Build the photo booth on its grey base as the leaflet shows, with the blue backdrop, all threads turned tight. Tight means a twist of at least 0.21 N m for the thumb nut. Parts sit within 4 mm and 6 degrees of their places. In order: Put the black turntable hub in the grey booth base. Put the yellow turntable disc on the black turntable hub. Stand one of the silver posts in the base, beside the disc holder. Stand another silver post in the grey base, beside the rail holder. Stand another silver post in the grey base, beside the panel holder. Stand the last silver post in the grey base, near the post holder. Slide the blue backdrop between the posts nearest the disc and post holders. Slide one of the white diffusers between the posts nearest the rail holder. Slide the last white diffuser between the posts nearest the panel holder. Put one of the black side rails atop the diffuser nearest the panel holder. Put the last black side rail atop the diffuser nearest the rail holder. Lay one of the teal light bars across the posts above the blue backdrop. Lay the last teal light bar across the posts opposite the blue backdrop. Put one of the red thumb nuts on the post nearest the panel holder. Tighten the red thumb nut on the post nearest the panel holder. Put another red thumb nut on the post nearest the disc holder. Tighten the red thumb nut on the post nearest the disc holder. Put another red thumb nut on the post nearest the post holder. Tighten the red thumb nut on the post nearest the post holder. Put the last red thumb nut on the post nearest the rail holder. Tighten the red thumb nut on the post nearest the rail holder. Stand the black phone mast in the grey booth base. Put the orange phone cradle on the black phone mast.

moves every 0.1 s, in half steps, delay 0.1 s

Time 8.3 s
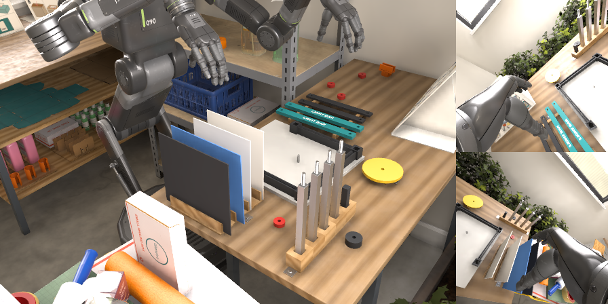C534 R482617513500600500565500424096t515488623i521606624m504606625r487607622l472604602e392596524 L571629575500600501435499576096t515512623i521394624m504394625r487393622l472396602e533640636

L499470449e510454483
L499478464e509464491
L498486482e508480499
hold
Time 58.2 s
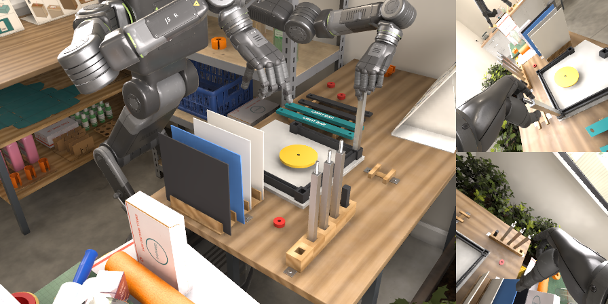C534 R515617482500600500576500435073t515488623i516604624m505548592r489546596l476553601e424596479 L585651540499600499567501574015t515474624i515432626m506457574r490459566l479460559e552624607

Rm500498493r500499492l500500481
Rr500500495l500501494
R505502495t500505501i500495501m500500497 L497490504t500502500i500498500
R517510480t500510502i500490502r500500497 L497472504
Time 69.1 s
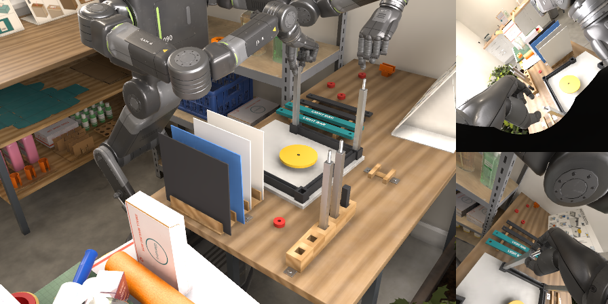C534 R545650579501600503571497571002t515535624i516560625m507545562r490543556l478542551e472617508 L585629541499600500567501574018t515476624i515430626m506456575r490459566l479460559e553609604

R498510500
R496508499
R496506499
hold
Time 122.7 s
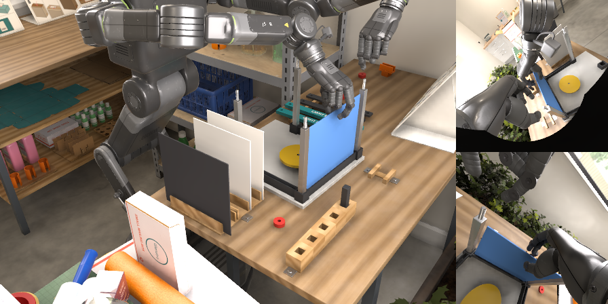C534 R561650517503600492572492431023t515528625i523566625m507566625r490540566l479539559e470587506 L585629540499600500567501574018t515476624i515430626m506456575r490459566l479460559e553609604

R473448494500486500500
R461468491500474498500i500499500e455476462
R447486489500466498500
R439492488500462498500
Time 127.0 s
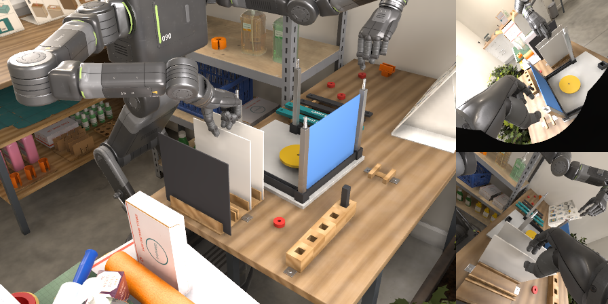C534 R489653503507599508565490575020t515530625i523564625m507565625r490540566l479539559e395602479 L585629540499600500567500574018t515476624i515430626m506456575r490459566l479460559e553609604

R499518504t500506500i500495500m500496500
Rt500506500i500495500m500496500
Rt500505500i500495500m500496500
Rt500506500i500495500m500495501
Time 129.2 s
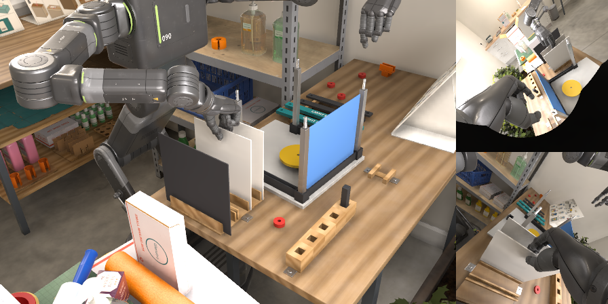C534 R489656504507599508565490575000t515541624i524554626m507555625r490542557l478541552e395603479 L585613540499600500567501574018t515476624i515430626m506456575r490459566l479460559e552593603

R500454502e498480500
R500422502e502470500
R499396504e500464500
R499382504e502462502
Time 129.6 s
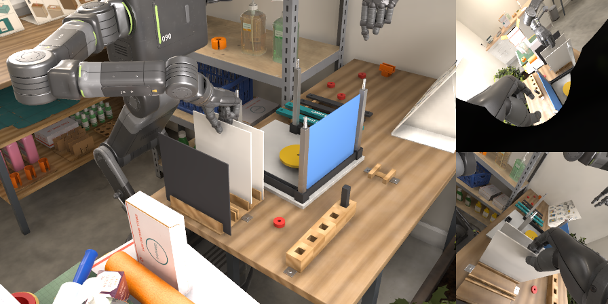C534 R489649503507599508565490575000t515541624i524554626m507555625r490543556l478541551e395600479 L585609540499600500567500574018t515476624i515430626m506456575r490459566l479460559e550587602

R499376504e510462501
R499378504e516458502 L497498504
R500376502e520456503
R501376504e524458503
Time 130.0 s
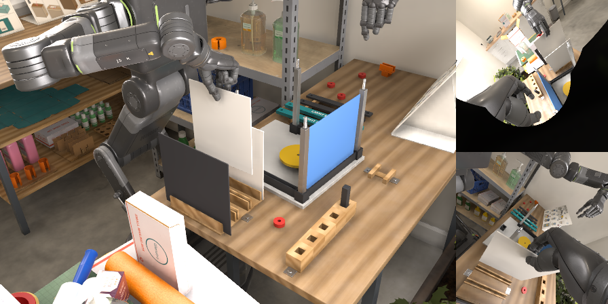C534 R489626504507599508565490575000t515541624i523554625m507555625r490543556l478541551e396593479 L585609540499600500567500574018t515476624i515430626m506456575r490459566l479460559e550587602

R503376506e530458504
R512382514e539448507
R529386526e553446509
R549406541e567446513
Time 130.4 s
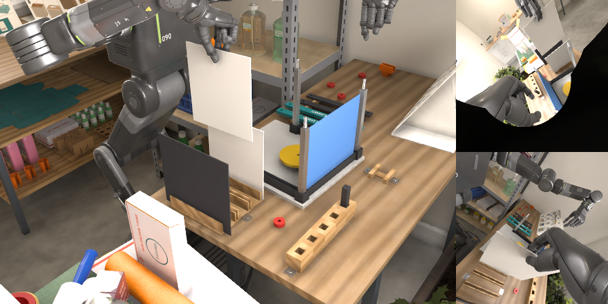C534 R490602504507599508565489575000t515541624i523554625m507555625r490543556l478541551e401584480 L585609540499600500567500574018t515476624i515430626m506456575r490459566l479460559e550588602

R569428556500502500500e579448516
R584454568e584458519
R593476575500502498500e588466522
R595492575500502498500e589474526
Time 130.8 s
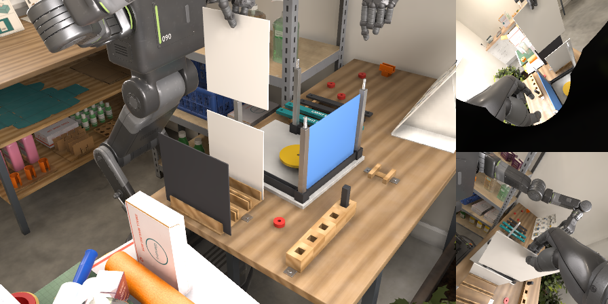C534 R502587513507599508565490575000t515541624i523554625m507555625r490543556l478541551e416573483 L585609540499600500567500574018t515476624i515430626m506456575r490459566l479460559e550587602

R595496573500504498500e589478530
R593498573e590480536
R595498575e591484542
R595498575500502498500e590484550
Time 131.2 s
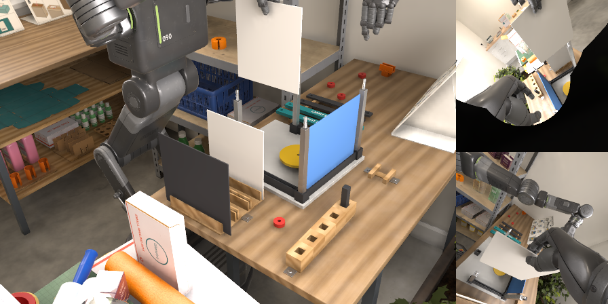C534 R521586528507599508567489574000t515541624i523554625m507555625r490543556l478541551e434568489 L585609540499600500567500574018t515476624i515430626m506456575r490459566l479460559e550588602

R593498573502504498500e589486556
R593498573e588488564
R593498573
R591506573501502496500
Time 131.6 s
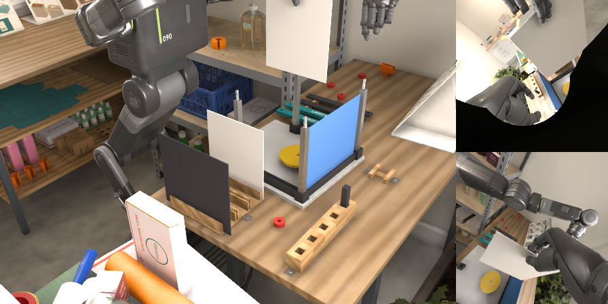C534 R540586542507599509568489573000t515541624i523554625m507555625r490543556l478541551e452565500 L585609540499600500567501574018t515476624i515430626m506456575r490459566l479460559e550588602

R588522570501504496500
R579546561
R566572549e556534548
R544596532e538540521
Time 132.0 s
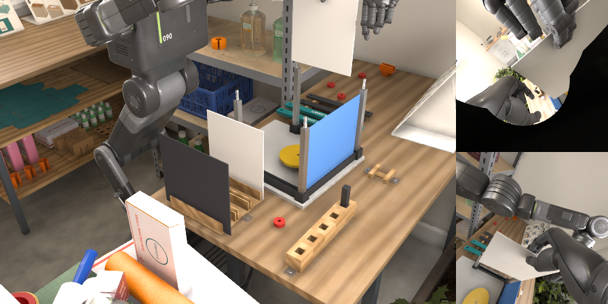C534 R559590556508599509569488572000t515541624i523554625m507555625r490543556l478541551e468568514 L585609541499600500567501574018t515476624i515430626m506456575r490459566l479460559e550588602

R522608517
R505614505
R498618500
R496616499e503554478
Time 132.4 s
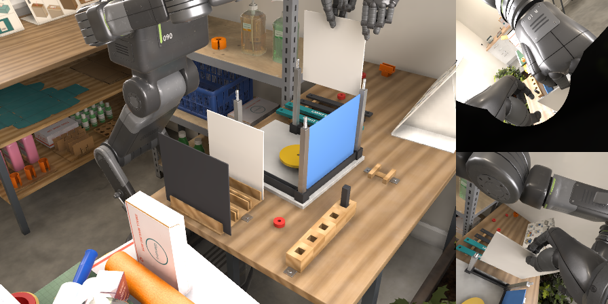C534 R566611561509599509569488571000t515541624i523554625m507555625r490543556l478541551e473577514 L585609540499600500567501574018t515476624i515430626m506456575r490459566l479460559e550588602

R496612499
R496598499
R496580501
R496558499
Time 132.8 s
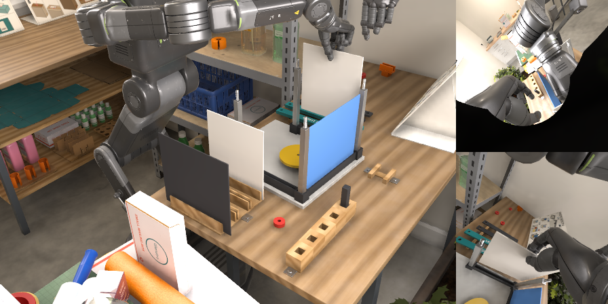C534 R565634560509599509569487571000t515541624i523554625m507555625r490543556l478541551e473588511 L585609540499600500567501574018t515476624i515430626m506456575r490459566l479460559e550588602

R496544499
R496530499
hold
hold
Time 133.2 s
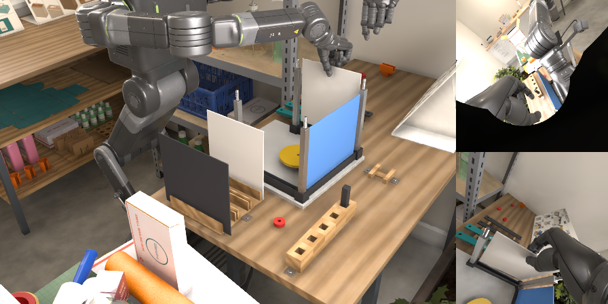C534 R565644560509599509569487571000t515541624i523554625m507555625r490543556l478541551e474594510 L585609540499600500567501574018t515476624i515430626m506456575r490459566l479460559e550588602

R498496500
hold
hold
hold
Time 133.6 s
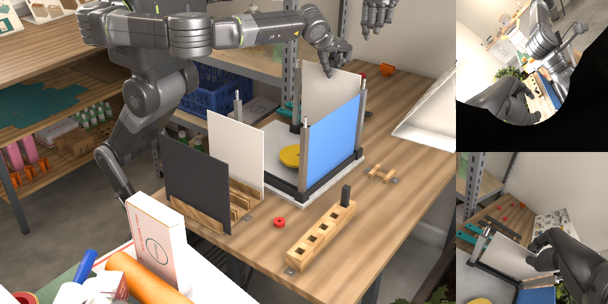C534 R566645560509599509569487571000t515541624i523554625m507555625r490543556l478541551e474594510 L585609540499600500567501574018t515476624i515430626m506456575r490459566l479460559e550588602

hold
hold
R492496499 L492498501
hold
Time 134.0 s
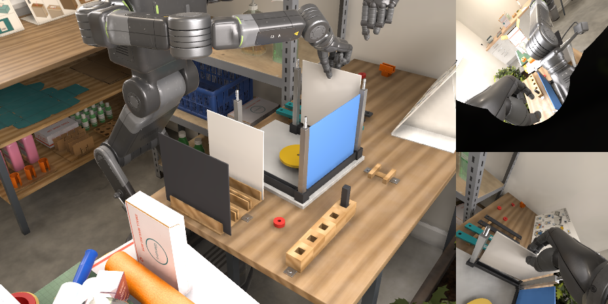C534 R566645561509599509569487571000t515541624i523554625m507555625r490543556l478541551e474594510 L585609540499600500567501574018t515476624i515430626m506456575r490459566l479460559e550588602

R494496497
L494498499
hold
hold
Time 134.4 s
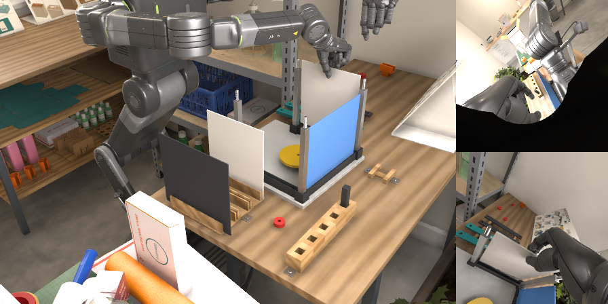C534 R565644560509599509569487571000t515541624i523554625m507555625r490543556l478541551e473594509 L585609540499600500567501574018t515476624i515430626m506456575r490459566l479460559e550588602

R496498499
hold
hold
hold
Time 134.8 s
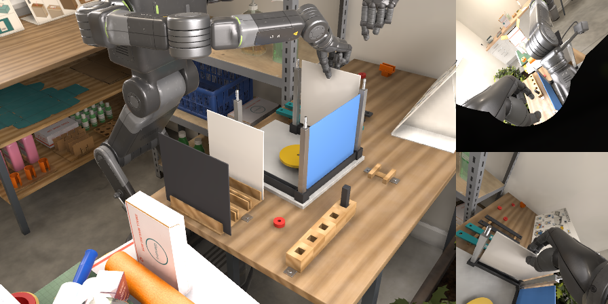C534 R565644560509599509569487571000t515541624i523554625m507555625r490543556l478541551e473594509 L585609540499600500567501574018t515476624i515430626m506456575r490459566l479460559e550588602

hold
hold
hold
hold
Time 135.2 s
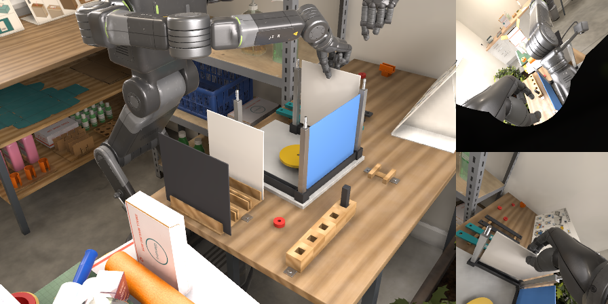C534 R565645560509599509569487571000t515541624i523554625m507555625r490543556l478541551e473594509 L585609540499600500567501574018t515476624i515430626m506456575r490459566l479460559e550588602

hold
hold
R496500499498504502500e503490504
R494502497498508502500e501486504
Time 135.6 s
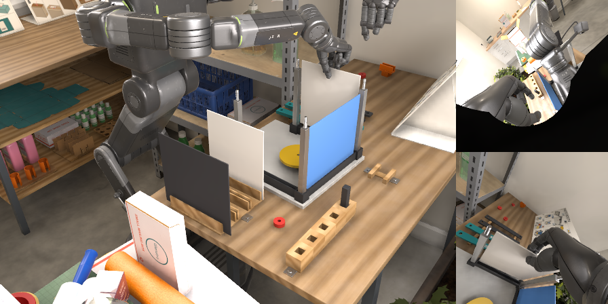C534 R565645560509599509569487571000t515541624i523554625m507555625r490543556l478541551e473594509 L585609540499600500567501574018t515476624i515430626m506456575r490459566l479460559e550588602

R494502497498508502500
R494502497498506502500
L494498501
R496498499
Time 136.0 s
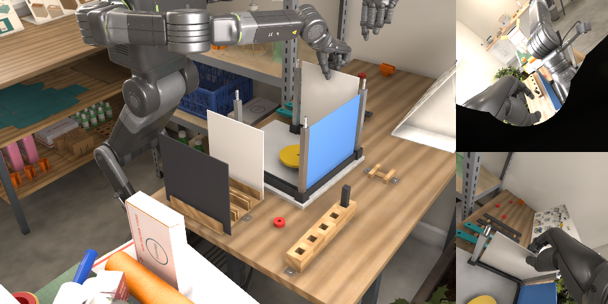C534 R565646560508599507572489568000t515541624i523554625m507555625r490543556l478541551e473591509 L585609540499600500567501574018t515476624i515430626m506456575r490459566l479460559e550588602

hold
hold
hold
hold
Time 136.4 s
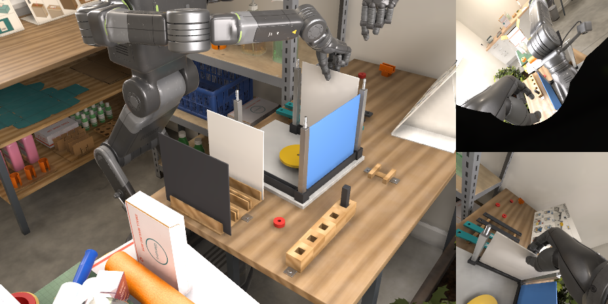C534 R565646560508599507573490568000t515541624i523554625m507555625r490543556l478541551e473591509 L585609540499600500567501574018t515476624i515430626m506456575r490459566l479460559e550588602

hold
hold
hold
hold
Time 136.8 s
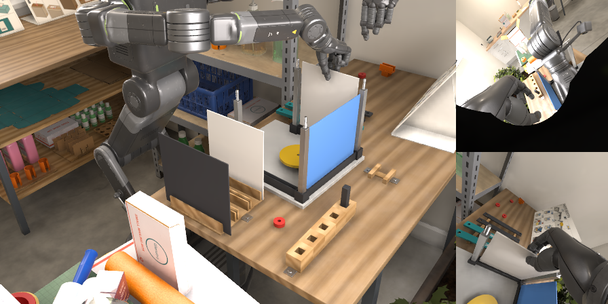C534 R565646560508599507573490568000t515541624i523554625m507555625r490543556l478541551e473591509 L585609540499600500567501574018t515476624i515430626m506456575r490459566l479460559e550588602

R498500500
R498504500
R496506501
R496508501
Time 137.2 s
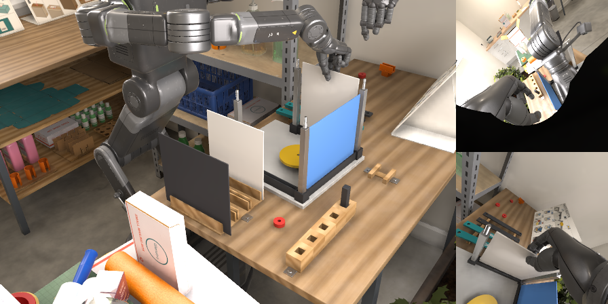C534 R565646559508599507573490568000t515541624i523554625m507555625r490543556l478541551e473592510 L585609540499600500567501574018t515476624i515430626m506456575r490459566l479460559e550588602

R496510499
R496510499
R496510499
R496510499
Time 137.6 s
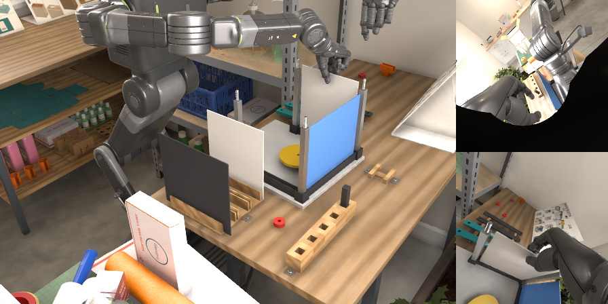C534 R565649560508599507573490568000t515541624i523554625m507555625r490543556l478541551e473593509 L585609540499600500567501574018t515476624i515430626m506456575r490459566l479460559e550588602

R498510500
R498508500
R496508501
R496510499
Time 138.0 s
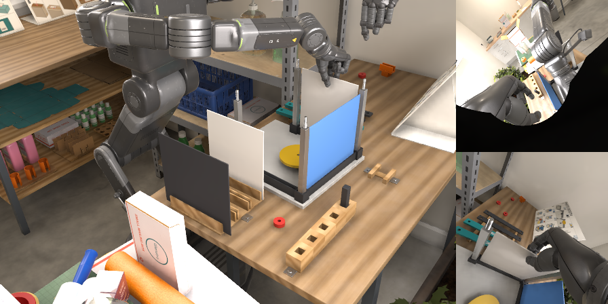C534 R565651560507599507573490568000t515541624i523554625m507555625r490543556l478541551e474595509 L585609540499600500567501574018t515476624i515430626m506456575r490459566l479460559e550588602

R496510499
R498510500
R496510501
R496510501t503514495m499494497
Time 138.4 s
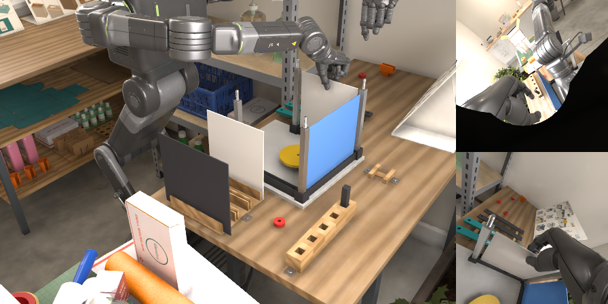C534 R565654560508599507573490568000t515541624i523554625m507555625r490543556l478541551e474596509 L585609540499600500567501574018t515476624i515430626m506456575r490459566l479460559e550588602

R496504499
hold
R496498499
hold
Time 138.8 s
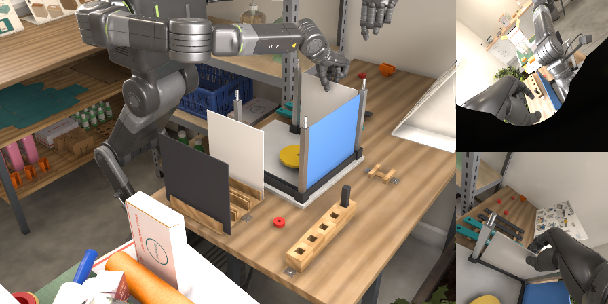C534 R565654560508599507573490568000t515541624i523554625m506555625r490543556l478541551e474597509 L585609540499600500567501574018t515476624i515430626m506456575r490459566l479460559e550588602

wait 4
Rt502512496i499494498m500495498
Rt502509497i499496498m500496498
Rt501507498i500496499m500497499
Rt501506498i500497499m499498499r500500501l501500501
Rt501505499r500499502l501499502
R496498499t501504499i499498499m500498499r500499503l501499503
Rm500499499r500499504l501499503
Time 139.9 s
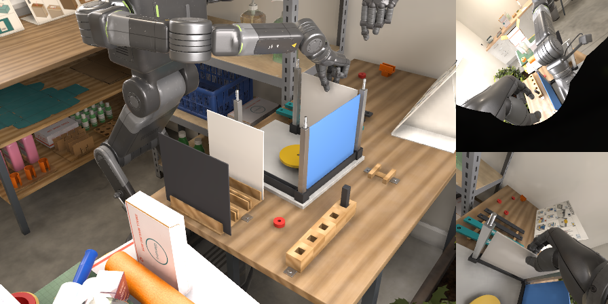C534 R565654560508599507573490568000t515540625i524554626m506555625r490542557l478541552e474597509 L585609540499600500567501574018t515476624i515430626m506456575r490459566l479460559e550588602

Rt501504499l500499503
Rr500499503
Rt500502500i500499500m500499500r500500501
Rt500499500i500499500r500500498l500501498
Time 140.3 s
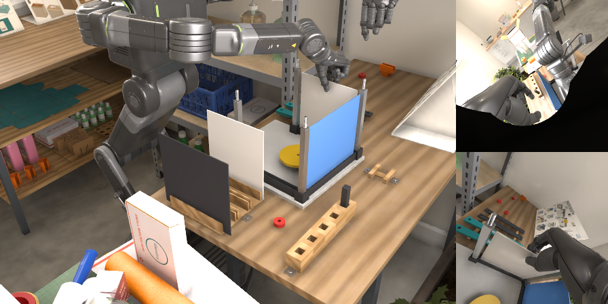C534 R565654560508599507573490568000t515540625i524554626m506556625r490541562l478540556e474597509 L585609540499600500567501574018t515476624i515430626m506456575r490459566l479460559e550588602

Ri500501500m500501500r500500498
Rt500498500i500502500m500502500r500500498
Rt500498500i500503500m500503500
Rt500497500i500503500m500503500
Rt500497500m500501500r500500502l500500502
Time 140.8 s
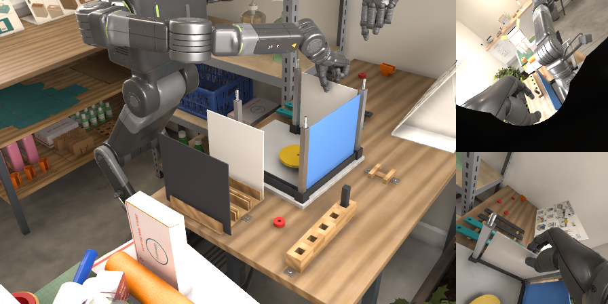C534 R565655560508599507573490568004t514538625i524556626m506557625r490541559l478541554e474597509 L585609540499600500567501574018t515476624i515430626m506456575r490459566l479460559e550588602

hold
Rt501499499
Rr500500502l500500502
hold
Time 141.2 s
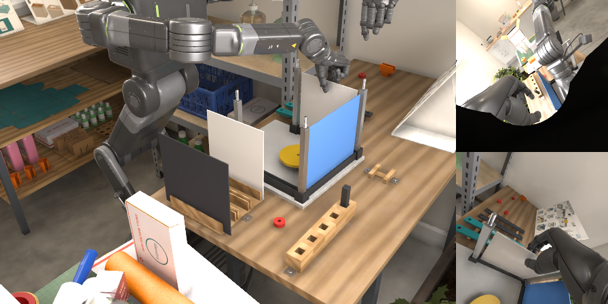C534 R565654560508599507573490568008t515535625i524558626m506559625r490541561l478540555e474597509 L585609540499600500567501574018t515476624i515430626m506456575r490459566l479460559e550588602

R498498502r500500502
Rr499500502l500500502
R498498502
Rr500500502
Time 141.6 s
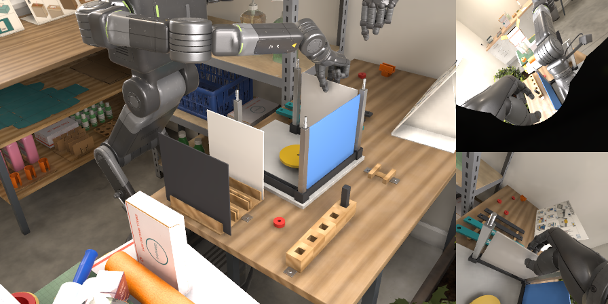C534 R565655560508599507573490568009t515535624i524558626m506559625r490541564l478540557e474597509 L585609540499600500567501574018t515476624i515430626m506456575r490459566l479460559e550588602

Rl501499501
hold
Rr500499501
hold
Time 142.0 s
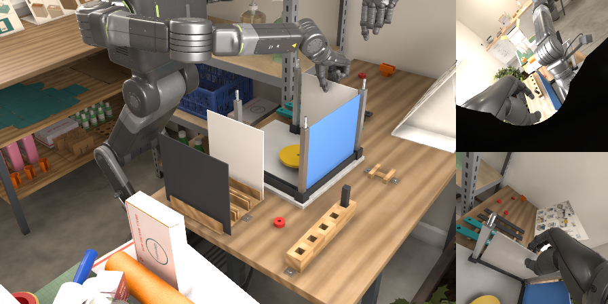C534 R565655560508599507573490568009t515535624i524558626m506559625r490541565l479540559e474597509 L585609540499600500567501574018t515476624i515430626m506456575r490459566l479460559e550588602

hold
hold
hold
R498496500
hold
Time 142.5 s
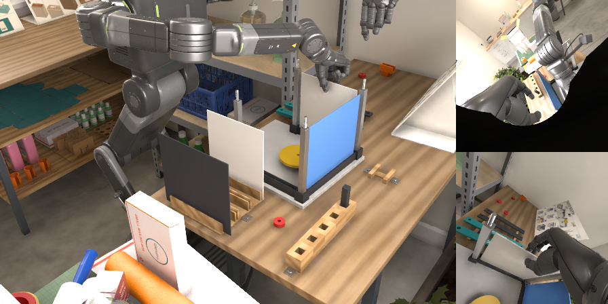C534 R565655560508599507573490568009t515535624i524558626m506559625r490540566l479539559e474597509 L585609540499600500567501574018t515476624i515430626m506456575r490459566l479460559e550588602

hold
hold
hold
hold
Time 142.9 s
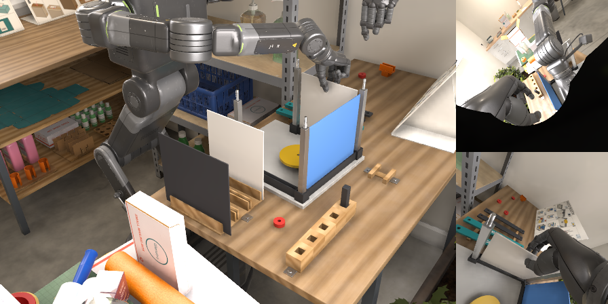C534 R565654560508599507573490568009t515535624i524558626m506559625r490540566l479539559e474597510 L585609540499600500567501574018t515476624i515430626m506456575r490459566l479460559e550588602

hold
hold
hold
hold
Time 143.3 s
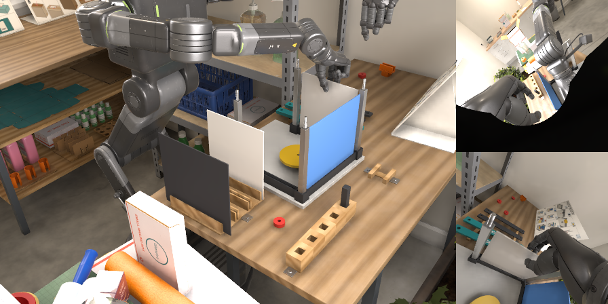C534 R565654560508599507573490568009t515535624i524558626m506559625r490540566l479539559e474597510 L585609540499600500567501574018t515476624i515430626m506456575r490459566l479460559e550588602

hold
hold
hold
hold
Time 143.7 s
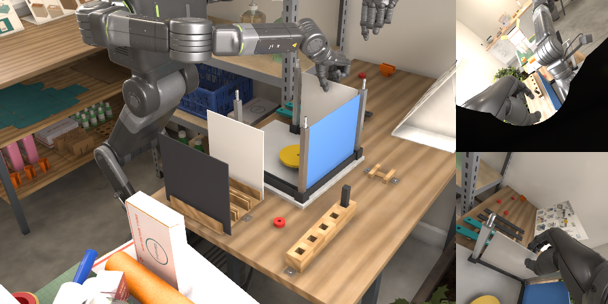C534 R565654560508599507573490568009t515535624i524558626m506559625r490540566l479539559e474597510 L585609540499600500567501574018t515476624i515430626m506456575r490459566l479460559e550588602

hold
hold
hold
hold
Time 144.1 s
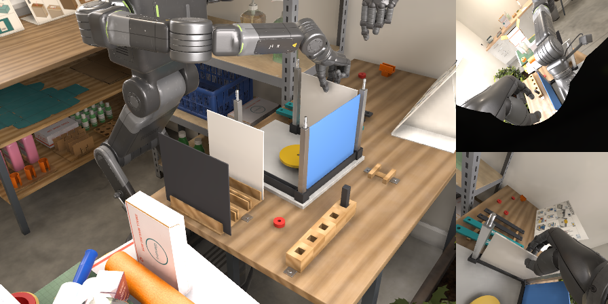C534 R565654560508599507573490568009t515535624i524558626m506559625r490540566l479539559e474597510 L585609540499600500567501574018t515476624i515430626m506456575r490459566l479460559e550588602

hold
hold
hold
hold
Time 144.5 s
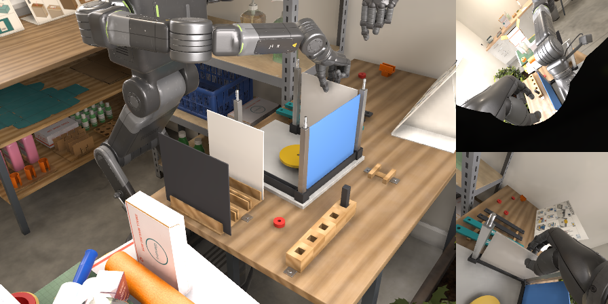C534 R565654560508599507573490568009t515535624i524558626m506559625r490540566l479539559e474597510 L585609540499600500567501574018t515476624i515430626m506456575r490459566l479460559e550588602

hold
hold
hold
hold
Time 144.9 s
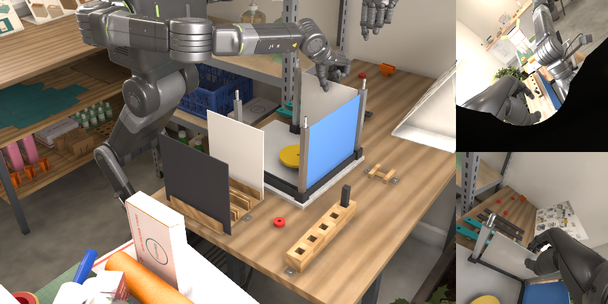C534 R565654560508599507573490568009t515535624i524558626m506559625r490540566l479539559e474597510 L585609540499600500567501574018t515476624i515430626m506456575r490459566l479460559e550588602

Rt500501500
hold
hold
R496498499
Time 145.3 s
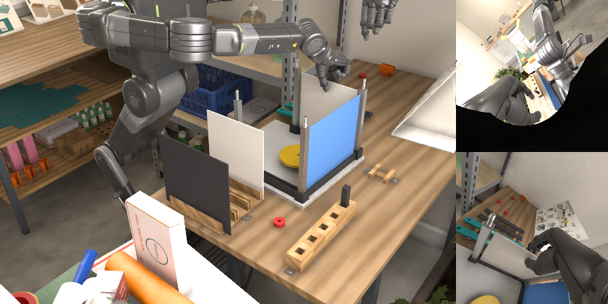C534 R565654560508599507573490568008t515535624i524558626m506559625r490540566l479539559e474597510 L585609540499600500567501574018t515476624i515430626m506456575r490459566l479460559e550588602

hold
hold
hold
hold
